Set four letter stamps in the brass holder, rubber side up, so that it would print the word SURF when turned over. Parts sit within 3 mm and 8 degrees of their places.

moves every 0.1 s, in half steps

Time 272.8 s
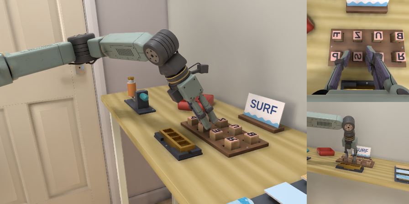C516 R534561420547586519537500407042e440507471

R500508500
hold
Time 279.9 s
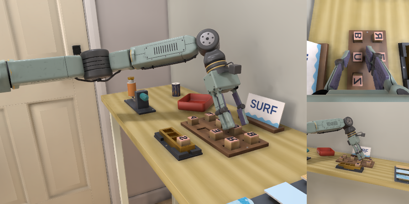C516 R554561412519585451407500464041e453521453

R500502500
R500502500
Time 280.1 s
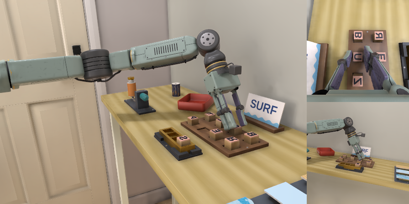C516 R554561412519585451407500464028e454521453

hold
hold
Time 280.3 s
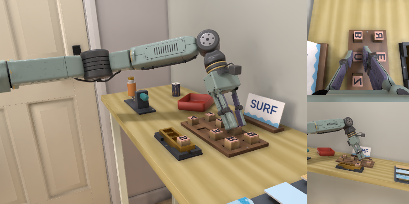C516 R554561412519585451407500464025e454521453

hold
hold
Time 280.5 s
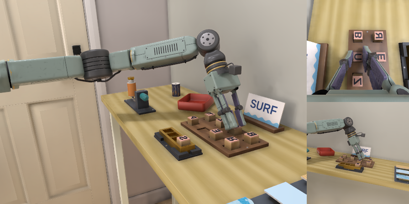C516 R554561412519585451407500464025e454521453

R500490500
R500476500
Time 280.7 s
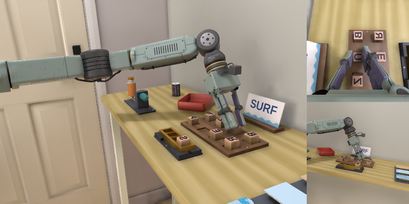C516 R554561412519585451407500464025e454520453

R500456500500496500500
R497448499500490500500
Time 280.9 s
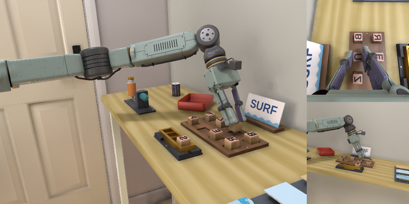C516 R554557412520585451407500463025e454518453

R489450496500474500500
R478456495500454500500
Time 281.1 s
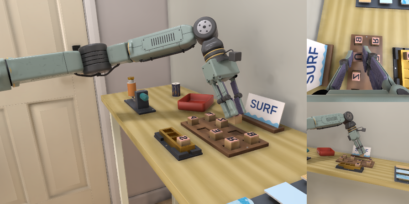C516 R553551411524585453410500455025e452516456

R468474492500434500500
R460490489497420499500e447482574
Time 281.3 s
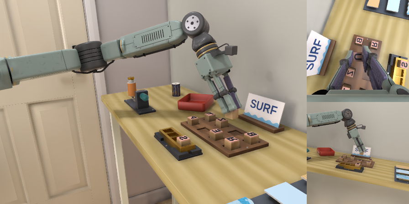C516 R550548411534585460423501436025e446514465

R459498486497414499500e456472553
R459500487498416501500
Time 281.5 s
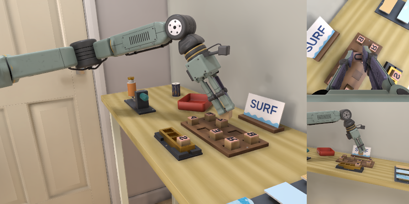C516 R546548410546585472447501415025e441511471

R459500487499416503500
R458500488499410503500
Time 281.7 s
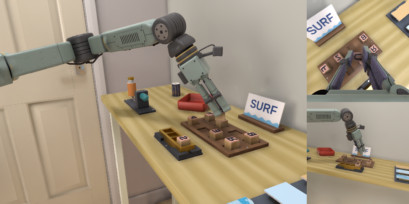C516 R541548408552585487475501403025e439505472

R457500486498406501500
R457500486498402501500
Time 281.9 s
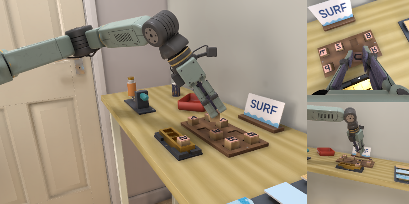C516 R537548407553585505509500400025e441500468

R457500486501402502500
R454500485501400502500
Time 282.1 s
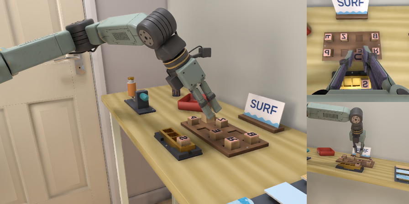C516 R532548406548585522542500409025e445496462

R454500485500400500500
R455500487500400500500
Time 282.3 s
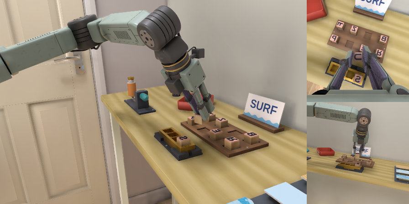C516 R528548404538585537571499429025e450494453

R452500486499400503500e536492414
R454502485499402503500e525476414
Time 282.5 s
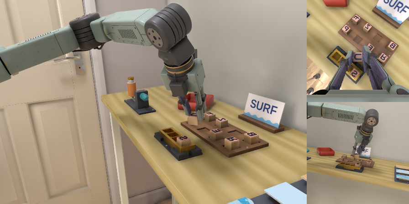C516 R523548403522585548591499459025e454493444

R454500485501402502500e520480421
R458502488501410502500e513484435
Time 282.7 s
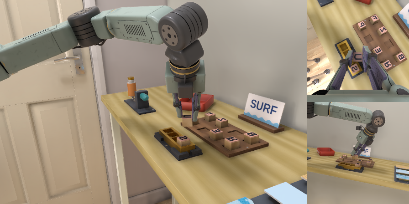C516 R518548402503585553600500494025e456491436

R467508490500426500500e506484454
R479512492499450498500e503490472
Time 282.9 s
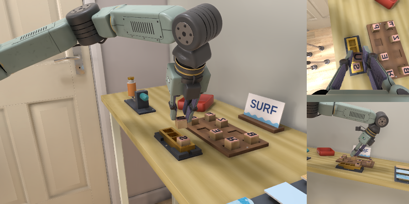C516 R514549401488585552598500522025e456489431

R487514495498470501500e503502488
R495512498
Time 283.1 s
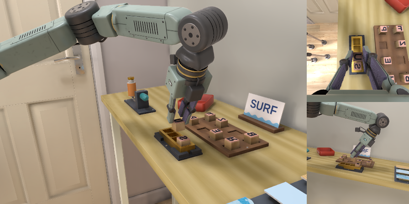C516 R513550400482585550594500534025e457489429

R498506501500496500500
R500502500
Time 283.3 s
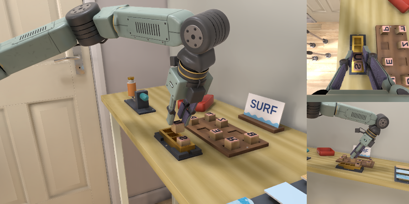C516 R513551400481585550594500535025e457490429

hold
hold
hold
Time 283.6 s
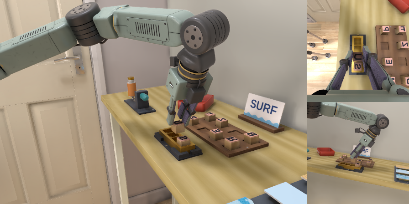C516 R513551400481585550594500535025e457490429

R498510501
R498518501
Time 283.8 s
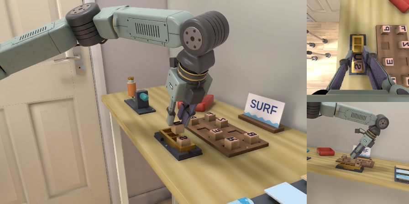C516 R512552400481585550594500535025e457490429

R500524500
R502524499
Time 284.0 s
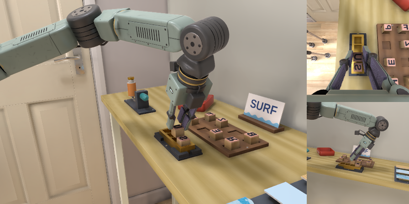C516 R512555400481585550594500535025e457491429

R500524500
R500520500
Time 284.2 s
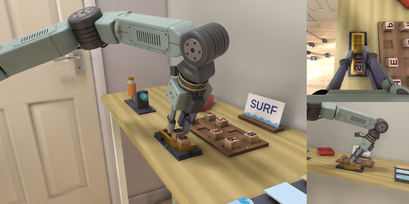C516 R512557400481585550594500535025e458492429

R500514500
R500512500
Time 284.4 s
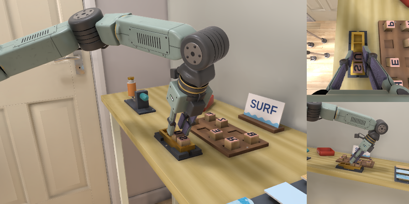C516 R513559400481585550594500535025e458493429

R500508500
hold
hold
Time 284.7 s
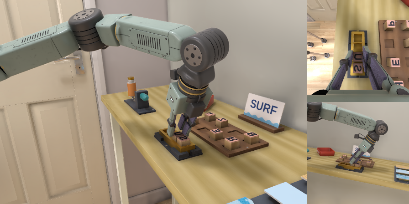C516 R513559400481585550594500535025e458493429

R500502500500500500510
R500502500500500500509
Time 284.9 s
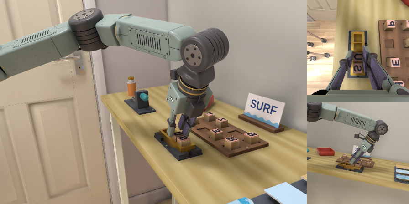C516 R513559400481585550594500535027e458493429

hold
hold
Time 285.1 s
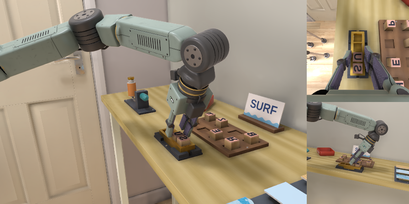C516 R513559400481585550594500535034e458493429

R500494500500500500508
R500484500
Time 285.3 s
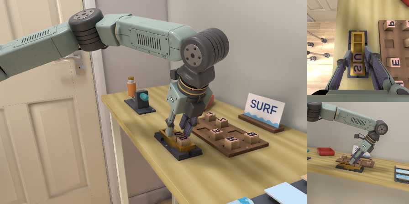C516 R513559400481585550594500535036e458493429

R500474500
R502464504500504500500
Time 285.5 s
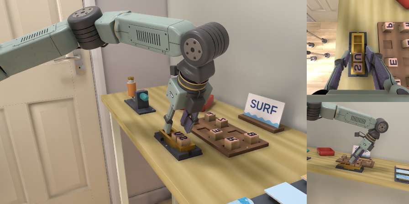C516 R513555400481585550594500535042e458492429

R511462515500516500500
R525466531500534500500
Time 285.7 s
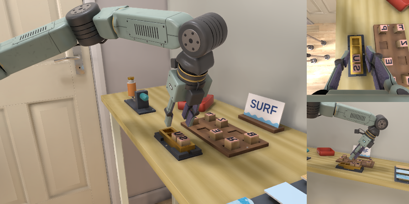C516 R514551402485585551596500527042e457490430

R538476551500556500500
R550488568500574500500
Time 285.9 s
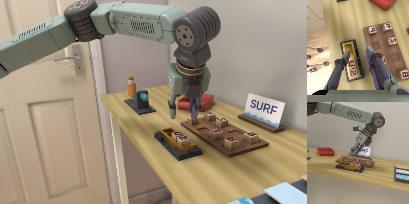C516 R519549408497585553600500505042e455487434

R558496577500586500500
R561500578498588501500e461502598
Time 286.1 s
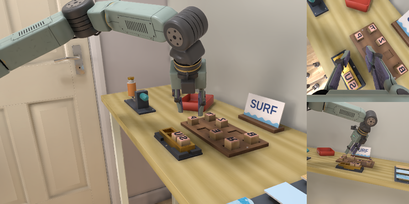C516 R525549416514585551596500474042e451484442

R562500580498590501500e458536617
R563500583499592498500e449540617
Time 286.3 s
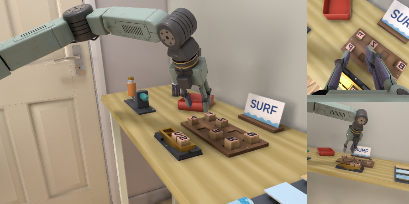C516 R531549425529585543582500443042e447487454

R558502577499586498500
R554506572500582500500
